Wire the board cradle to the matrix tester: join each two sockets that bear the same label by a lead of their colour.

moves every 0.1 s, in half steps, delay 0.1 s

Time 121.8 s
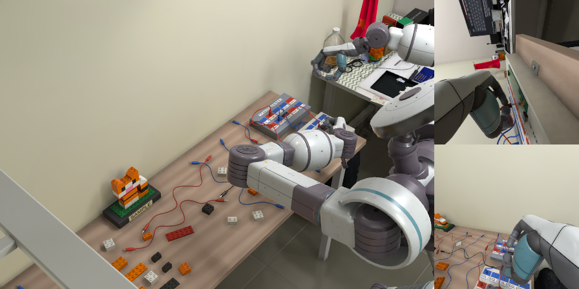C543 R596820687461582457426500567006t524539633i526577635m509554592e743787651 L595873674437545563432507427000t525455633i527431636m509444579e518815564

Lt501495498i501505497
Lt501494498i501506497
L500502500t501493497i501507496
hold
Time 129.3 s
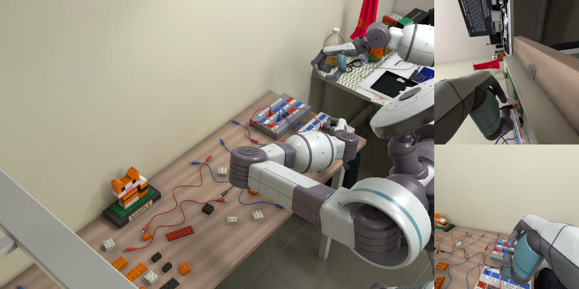C543 R596820687461582457426500567006t524539633i526577635m509554592e743787651 L597874675437545563432507427005t524460633i526424636m508445592e519816565

L494484503t500499500i500502500e494484500
L494486503t500495500i501505500
L496492501i501505500
Lt500496500i500506500
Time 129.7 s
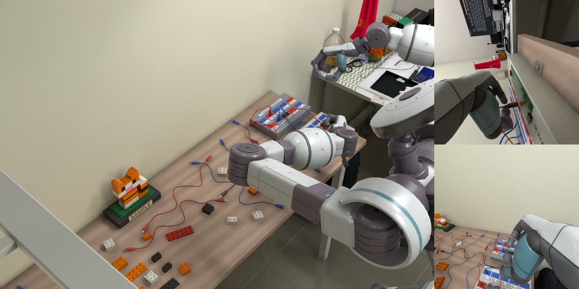C543 R596820687461582457426500567006t524539633i526577635m509554592e743787651 L596871675437545563432507427000t524456633i527428636m508445592e518814565

Lt500497500i500505500
L500500500t500497500i501506500
Lt500496500
Lt501497498i501504497
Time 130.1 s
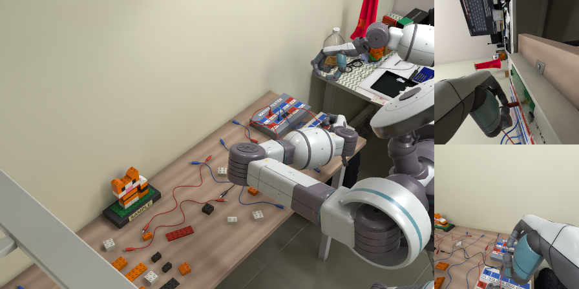C543 R596820687461582457426500567006t524539633i526577635m509554592e743787651 L596871675437545563432507427000t524454634i528433637m508445592e518813565

Lt501491495i501510494m501500497
L499504501t502485492i503515491m501500496
L497506500t502485492i503515491m500500496
L499510499m500500496
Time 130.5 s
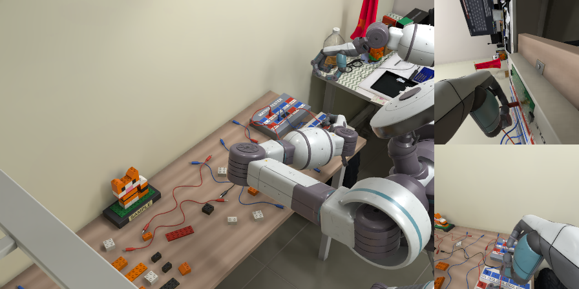C543 R596820687461582457426500567006t524539633i526577635m509554592e743787651 L595871675437545563432507427000t524452633i528434635m509445589e518814565

L497516500m500500496
L497520500m500500496
L497522500m500500496
L496524501
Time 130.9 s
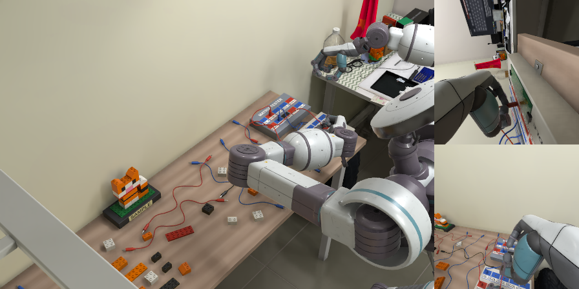C543 R596820687461582458426500567006t524539633i526577635m509554592e743787651 L595872675437544564432508427000t522452632i528434636m509445583e518815564

L496526501m500500496
hold
hold
L499510501e503498503
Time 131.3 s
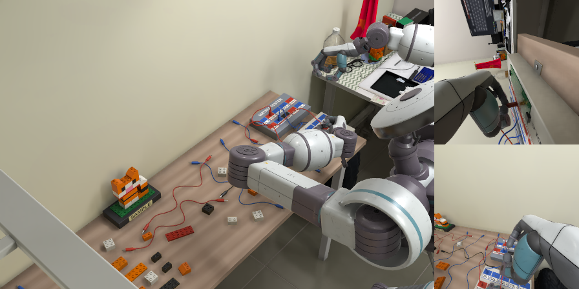C543 R596820686461582458426499567006t524539633i526577635m509554592e743787651 L595872675437545564432509427000t521451632i528433635m509445580e518815564

L501498501t505487494m500499499e503488506
L504496502t504492496i501509494m500500502e503490506
Lt503502499i500498498m500500507e503496503
Lt502508502i499490500m500501512
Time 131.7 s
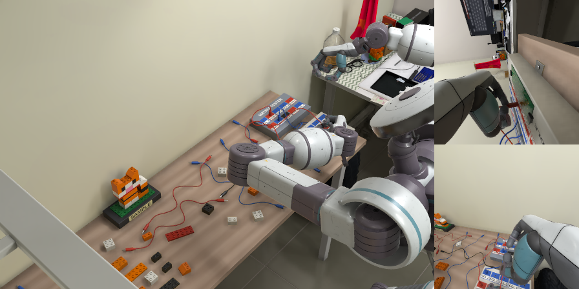C543 R596821687461582457426500567006t524539633i526577635m509554592e743787651 L596871675437545563432507427000t523453632i528433635m509445582e518814565

L500498500t502509502i499489501m500501510
Li498491501m500500506
Lt500503500i499497500
hold
